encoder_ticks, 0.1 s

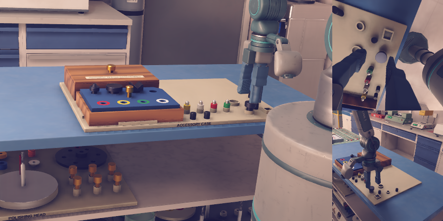R joints -21 28 132 0 20 -92, 396 140 62, 0 0 -100, -92 -39 0, 53. Torso joints 236. Base. Camera -906 343 455, 94 2 -33, 5 -100 8
1810,2369,3552,2049,2270,997,53,236,0,0,2048

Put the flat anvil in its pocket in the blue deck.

1809,2380,3553,2049,2258,997,45,236,0,0,2048
